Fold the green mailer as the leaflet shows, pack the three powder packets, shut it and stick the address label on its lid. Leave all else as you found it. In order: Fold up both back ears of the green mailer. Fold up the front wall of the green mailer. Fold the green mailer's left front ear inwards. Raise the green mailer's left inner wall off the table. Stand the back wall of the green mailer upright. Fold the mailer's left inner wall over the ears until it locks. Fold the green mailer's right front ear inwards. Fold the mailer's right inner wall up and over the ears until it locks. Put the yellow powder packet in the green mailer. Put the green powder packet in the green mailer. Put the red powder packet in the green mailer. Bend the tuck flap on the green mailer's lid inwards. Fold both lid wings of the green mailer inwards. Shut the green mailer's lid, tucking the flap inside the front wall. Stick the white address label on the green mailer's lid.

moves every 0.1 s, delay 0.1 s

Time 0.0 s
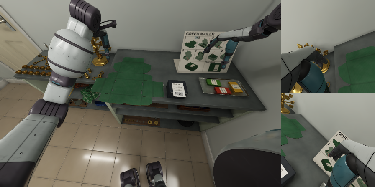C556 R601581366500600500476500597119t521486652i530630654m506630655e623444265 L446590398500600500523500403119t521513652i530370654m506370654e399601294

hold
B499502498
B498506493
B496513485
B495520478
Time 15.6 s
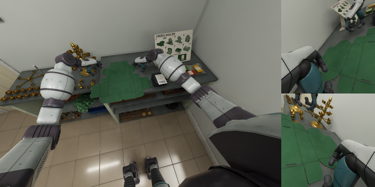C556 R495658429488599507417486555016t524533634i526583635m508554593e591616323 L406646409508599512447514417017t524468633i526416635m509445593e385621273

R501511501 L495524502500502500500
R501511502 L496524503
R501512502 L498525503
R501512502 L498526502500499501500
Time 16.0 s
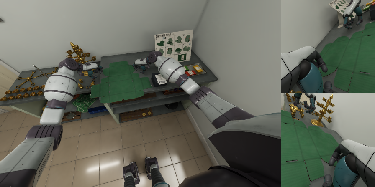C556 R495664430488599507417486555015t524533633i526584635m508554593e590617322 L405657410509599512445515418017t524468633i526416635m509445593e387623273

R501511502 L497525503
R501510501 L498522502
R501508501 L499517502
R501505501 L499511501
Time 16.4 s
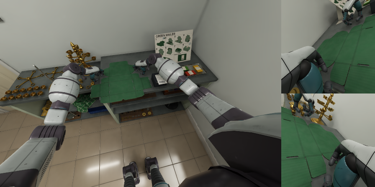C556 R496668431488599507417486555015t524533633i526584635m508554593e588618322 L403667411508599512446514417017t524468633i526416635m509445593e390624273

hold
hold
R498509499 L503508501
R496516499 L506515502
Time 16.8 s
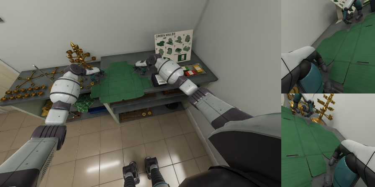C556 R496669431488599508417486555015t524533633i526584635m508554593e588618322 L403669411508599512446515417017t524468633i526416635m509445593e390625273

R493514498 L507513502
R491503499 L506504503
R491501498 L506500502
R493501498 L506500501
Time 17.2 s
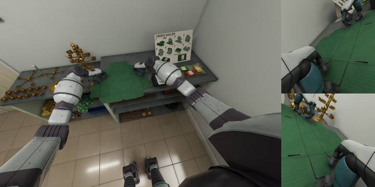C556 R493673430489599507417486555016t524533633i526584635m508554593e585620321 L406673412508599512446514417017t523468633i526416635m509445593e392626274

R494500498 L505500501
R496500499500500501500 L504499501t503499500
R497496500t504501500 L503496501t504498500
R497491499 L503491501
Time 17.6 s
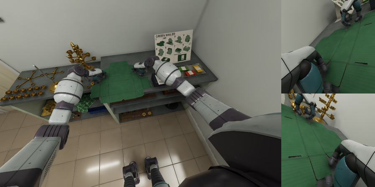C556 R492673430488599507417486554017t521532634i526584635m508554593e585620321 L407673412508599512445514417018t521469634i526416635m509445593e393626274

R495484499t505502499 L504483501t505497499
R494481498 L506480501t505496498
R495487498t505503498 L505487501
R497496499t505503498 Lt505495498
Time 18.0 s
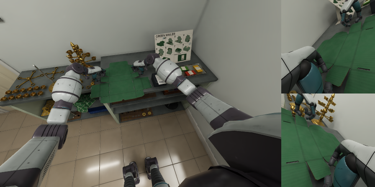C556 R491666430488599508417486554017t523531634i526584635m508554593e586619322 L408666412508599512445514418018t523469634i526416635m509445593e391625274

R497500500500500500500
R497500500t505503499
R496499499 L503499501
R491495498 L505495501t505495499
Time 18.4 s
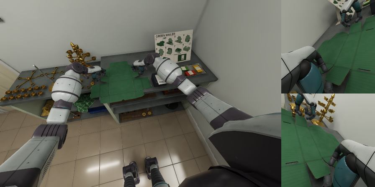C556 R491666430488599508417486554017t524532633i526584635m508554593e586619322 L407666412508599512445514418018t524468633i526416635m509445593e391625274

R483490496t503503500 L507489501
R475488494 L511486502
R469490492t504504500 L516487504
R465494492 L520493506500499499500t503496501
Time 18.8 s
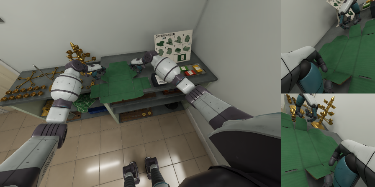C556 R485660429488599508417486554016t523533632i526584635m508554593e584618324 L410660413508599512445514418015t525466632i526416635m509445593e391624276

R462501492 L520500506500498498500
R464507493t504500503 L515507506500493495500t501499502
R466510495500502501500t501496504 L510512506500489493500t500502503
R469508497499508505500t500495504 L510514506500487492500
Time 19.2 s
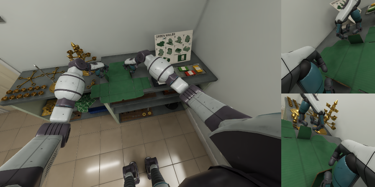C556 R471659426488599507417486554011t528537631i526584635m508554593e576618327 L417657415512598513452517414010t528461629i526416635m509445593e394625277

R470503498498514508500t499496503 L513513506500487492500t498505504
R474503497497516509500t499497502 L514505505501488493500t498503502
R478507495496516510500t498498501 L514508503501488493500t498503501
R481516496497515509500t498499500 L513517502501489493500t498502501
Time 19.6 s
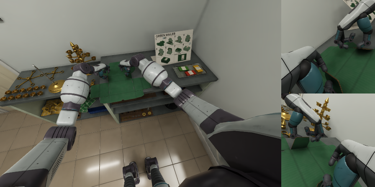C556 R459661424478597506431480570016t527532635i526584635m508554593e568624322 L423662416521597515470521407016t525467634i526416635m509445593e400631273

R484524497497513508500t498499500 L512521503501490494500
R487524498498511506500t498500500 L510521502500492495500
R490520498499509505500t499500499 L508516502500494497500t499500500
R495511499t499501499 L504509501
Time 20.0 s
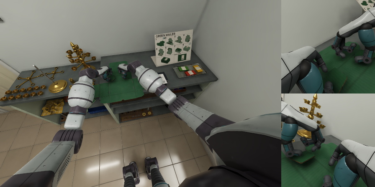C556 R452669423468595506447477582017t524531635i526584635m508554593e560632314 L428669417527594518485523404018t524469635i526416635m509445593e407636270

Rt499501499 L502504500500499499500t500499499
R501504500500500500500
Lt501500499
hold
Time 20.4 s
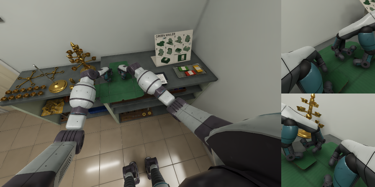C556 R451671423467594506450477583016t524533634i526584635m508554593e558634313 L429670418528594519487523404017t523467634i526416635m509445593e408637270

hold
Rt499500499 L500501500t501500500
hold
hold
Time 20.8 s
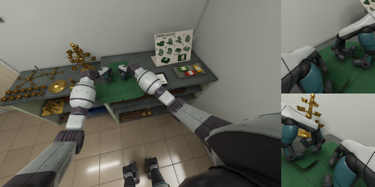C556 R451671423467594507450477583016t524533633i526584635m508554593e558634312 L429671418528594519487523404016t524467633i526416635m509445593e409637270

R504491501t499498500i500502500 L498494500
R507480502t499493501i499506500 L495486500
R510469503t499491502i499508500 L492478501501499500500
R511466502t500490502e514491509 L491475499
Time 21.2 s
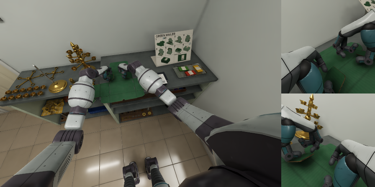C556 R453665423467594507450477583021t523529633i525588635m508554593e560633313 L427666418528594519487523404016t525467633i526416635m509445593e407637270

R511465502500499500500t501497500 L491475497500500500500
R511467502500497499500t501500499 L492476496
R509472500500494498500 L495481492499502502500
R509475500501492498500 L497484487500504503500
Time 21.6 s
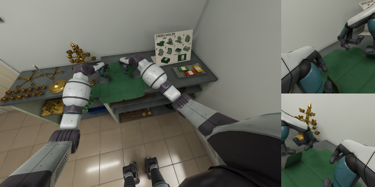C556 R458651424468595506447477582029t524524634i525592635m508554593e566629317 L424656416528594520487524404016t525467633i526416635m509445593e404635270

R507477499501490497500 L500488482500506504500
R507480498501488496500 L502491478500507505500
R505482497502486496500 L504494474500508506500
R505486497502485496500 L505497472499509507500
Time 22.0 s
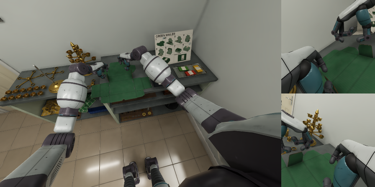C556 R461641423472596504434478572028t524524633i525592635m508554593e571623323 L424651408522596518477523405016t525467633i526416635m509445593e399635266

R504489496502484496500 L507499470499510507500
R503492495502483495500 L508501469499510507500
R502495494502482495500 L509503468499509506500
R500497494501482495500 L510504468499509506500
